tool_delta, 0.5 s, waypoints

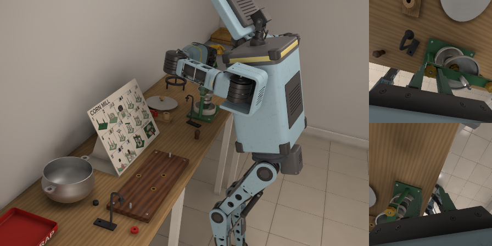R 366 840 2216, 0 100 0, 98 0 21, 42. L 188 854 1993, 1 100 0, 28 0 96, 29. Base. Camera 1020, 5 47 88, 99 -10 0

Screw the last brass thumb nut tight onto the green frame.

R500500500 L500500500500501523492 B500500500
